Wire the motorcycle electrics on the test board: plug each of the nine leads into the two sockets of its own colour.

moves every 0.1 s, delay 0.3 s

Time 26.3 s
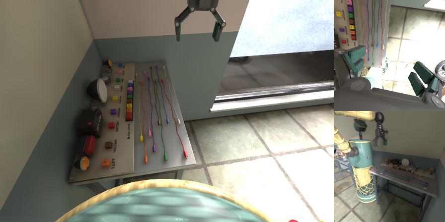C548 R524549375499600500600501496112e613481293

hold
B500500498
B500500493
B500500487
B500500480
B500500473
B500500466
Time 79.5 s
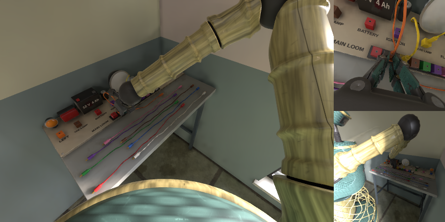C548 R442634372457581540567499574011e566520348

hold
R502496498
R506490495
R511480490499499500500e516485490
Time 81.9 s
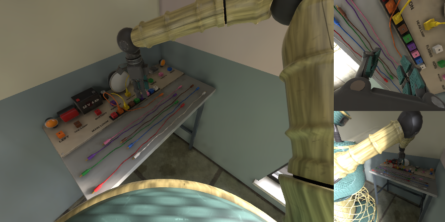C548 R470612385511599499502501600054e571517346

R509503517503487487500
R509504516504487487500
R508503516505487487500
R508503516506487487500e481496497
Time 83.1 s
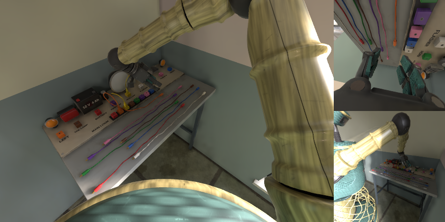C548 R483618406555575536446500584054e546513344

R509521511506492494500
R506514507504495497500
R502506502502497499500
R500501500
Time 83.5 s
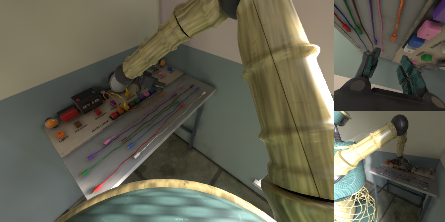C548 R488626413557561554431500572054e541514345

R500500500500500500500
hold
R500503499500500500470
R501508498
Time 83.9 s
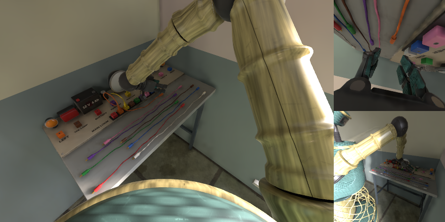C548 R489629414556557560427500569054e539516345

R501513497e499509505
R501517497e499511506
R501517497e497510505
R501514498e496509504
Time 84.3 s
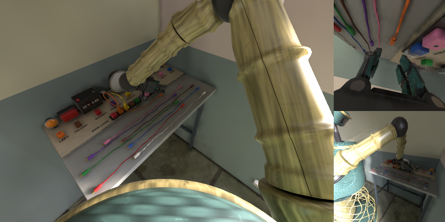C548 R489631414556557559428500569040e538516345

R500509499e497507503
R500506500
hold
R500502500500500500490
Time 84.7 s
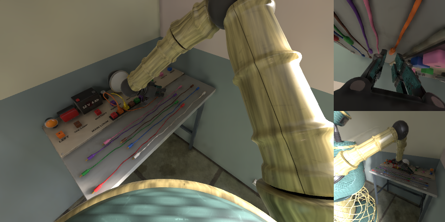C548 R490638413557557559428500569024e537521348

R500502500500501500490
R500502500499500500490
R500501500499500500487
hold
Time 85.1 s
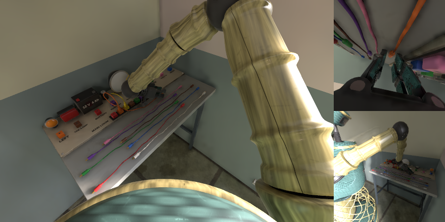C548 R490639413556557560428500569024e537521348

hold
hold
hold
R500494500499501502500
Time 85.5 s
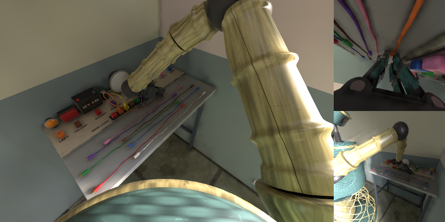C548 R490639413557558559428500569011e537521348

R499485500498503504500
R496473500497505508500e520487496
R491465499496507512500e527486496
R486460497495508515500e527485494
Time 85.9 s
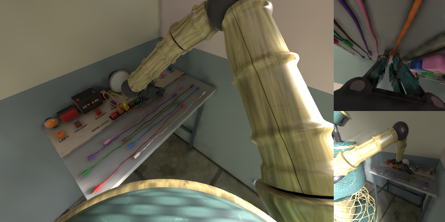C548 R490639413557558559428500570011e537521348

R483459496495509515500e525487494
R481458495495509516500e523489494
R479459494495509516500e521490494
R475467488494508515500e514494496
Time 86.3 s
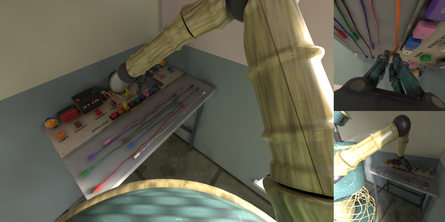C548 R487627413552568551435494576011e547515345

R470476483495507514500e507497498
R464488476496507513500e499500500
R461495471496506512500e494502501
R459499468496506512500e492503502
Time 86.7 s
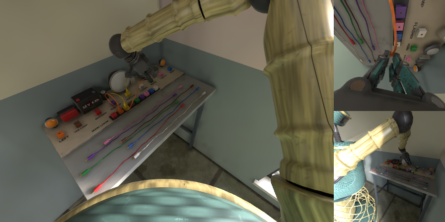C548 R476607409538585537450485585011e555511343

R459500467496506512500e491503502
R459500467496505512500e490503502
R459500467496505512500e490504502
R459500467496506512500e489505503
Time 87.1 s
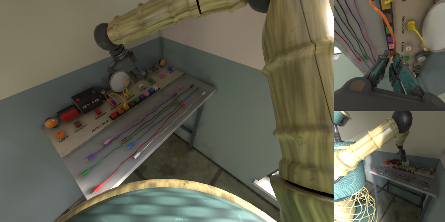C548 R460603397524592529461482590011e553511343

R459501467496506512500e488505503
R459501467496505512500e488505502
R459501467496505512500e487506502
R458501467496506513500e486506502
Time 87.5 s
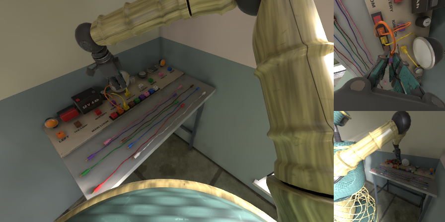C548 R442603383510597522473481594011e548512344

R459501467496506513500e486505501
R459502466497506512500e485505501
R459502466497506512500
R458502466496506513500
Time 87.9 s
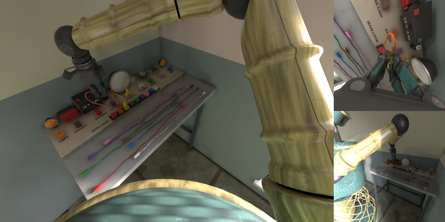C548 R424603369494598517484482597011e542514345

R459501466496506513500e483504499
R460501467496506513500
R460504468496506514500
R465510472496506514500e483503498
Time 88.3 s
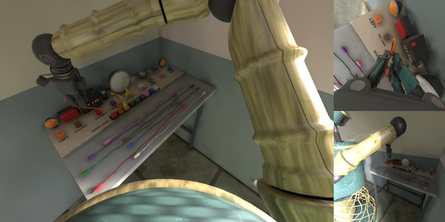C548 R406604354478597513497486599011e534515344

R473517479497506513500e487506500
R482527490497507513500e491508502
R489534497497507513500e494509503
R494531500497505511500e496507503
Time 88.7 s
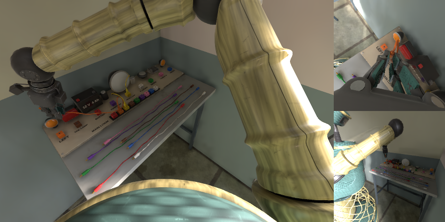C548 R389606341461591511508492599011e526516343

R497524500498504507500e496504501
R499513500499502504500e497502500
hold
hold
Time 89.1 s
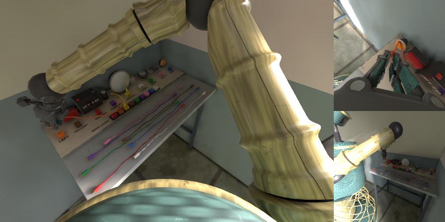C548 R383618338446584511519499598011e522519344

hold
R500508500
R499517500
R499521500500501501500
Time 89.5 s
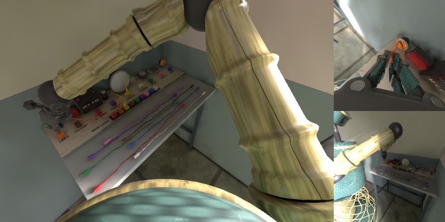C548 R382621338444582511521501598011e522520344

R500520500e493507502
R501515500
R501512500
R500512500500500499500
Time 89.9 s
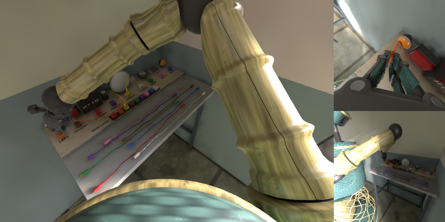C548 R382627338443582512521501598011e519521344

R500511499500500498500
R501510500
R501509500500500498500
R501509500
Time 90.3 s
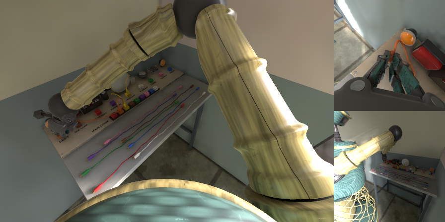C548 R382633339443581512521501598011e517524345

hold
hold
R500504500499500498500
R500500500500500499500
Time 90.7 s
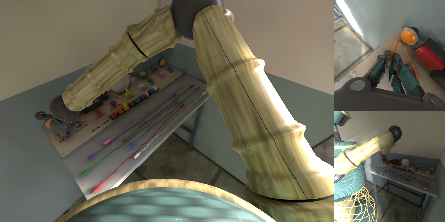C548 R382635339443581512521500598011e516525345

R500499500
hold
hold
hold
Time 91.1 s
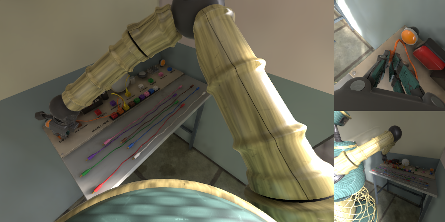C548 R382634338443581512521500598011e516524344

hold
hold
hold
R500499500500500501512
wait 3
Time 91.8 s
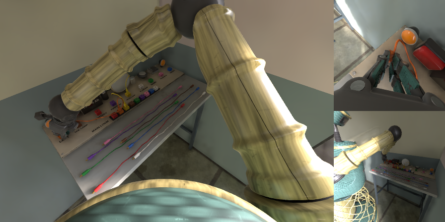C548 R382634339443582512521500598011e516524344

R503496500e505500501
R508489499e512495501
R514479497500499499500e517487499
R520469496500498497500e524481497
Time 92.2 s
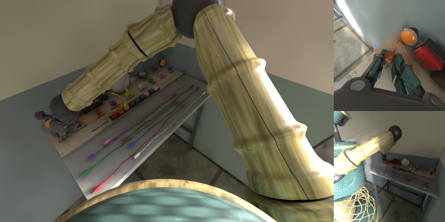C548 R382634339443581512521500598023e517524344

R526464496499496494500e531484499
R529461496498494491500e535491503
R533463499498493490500e537496505
R538471503498493490500e538499506
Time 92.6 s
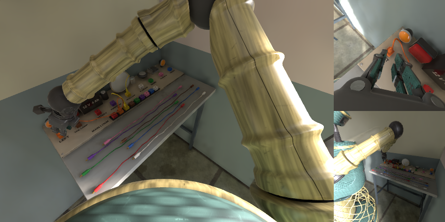C548 R389623337445583511519500598023e524519344

R544480507499494490500e540501506
R549487511499495491500e542502505
R551490512499495491500e543502503
R552491513499494491500e542501501
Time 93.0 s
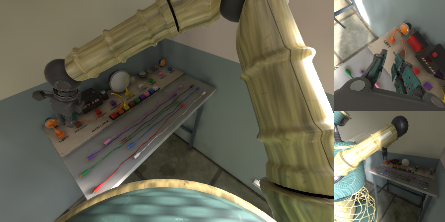C548 R405609338456590504510500600023e540515345

R552492513499494491500e542501499
R551493514500495491500e539500497
R549495517500494490531e533500496
R545497522500493489500e526501497
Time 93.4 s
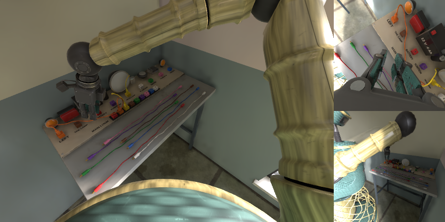C548 R425605342466594501502500600023e559516346

R540501530501493487500e516503499
R537506537501492486500e507504501
R534508540502491485500e500503501
R533509541503490485500e496501501
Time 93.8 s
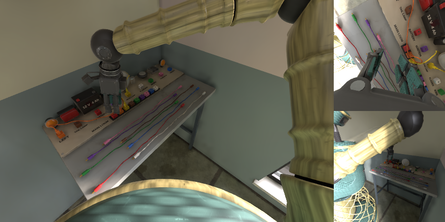C548 R448602351481598499492500600053e574516344

R533509540503490485500e494500501
R533509540504491485500e494499501
R533509541505491485500e493499501
R532509541505490485500e492498501
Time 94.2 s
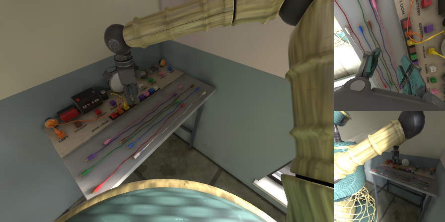C548 R463605368502600500478500598054e577517345

R532509540506490486500e492498500
R532509539507490486500e493498500
R532509539507490486500e493499500
R532510539507491486500e493499500
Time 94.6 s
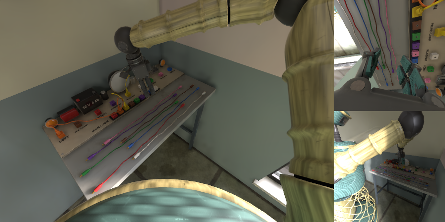C548 R478609385522597508464501593054e575518345

R532510539508491487500e495499500
R532509539509490487500e496499500
R532509538509490487500e497500501
R532510538509490488500e498501501
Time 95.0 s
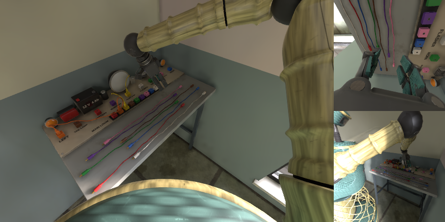C548 R492613402539590521451501587054e573517345

R531512537510490488500e498501501
R530514534510490489500e497503502
R526518530510490489500e496506504
R521523525510491490500e494510506
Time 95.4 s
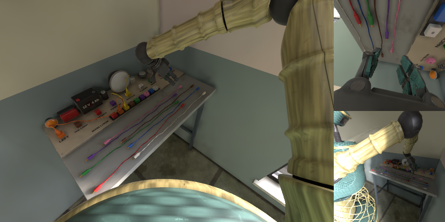C548 R507618419550578538439500579054e572517346

R516525519509492492500e493511507
R511522513507494494500e493510506
R507514508505496496500e495507504
R502507503502498498500
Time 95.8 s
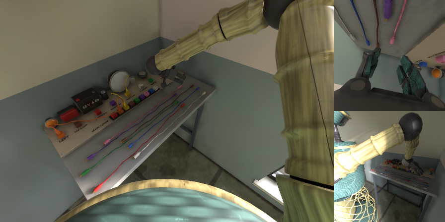C548 R517626431555563555429500571054e571520347

hold
hold
hold
hold
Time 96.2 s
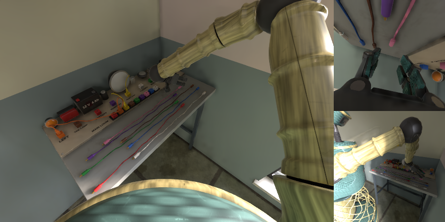C548 R520631433555557561426500567054e569523349

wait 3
R501505498500500500470
R502510497
R502513498
R501513499e500508504
R500511499e500509504
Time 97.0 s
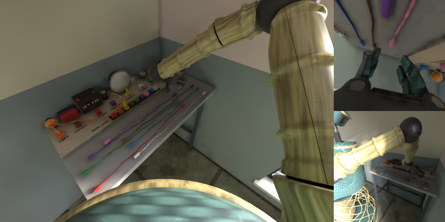C548 R520632433555557561426500567054e568524349

R500509499
R500506499
R500503500
R500503500500500500476
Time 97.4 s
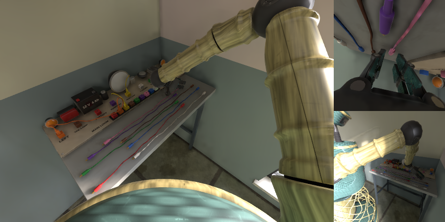C548 R521638432555557561426500567023e568527351

hold
hold
hold
hold
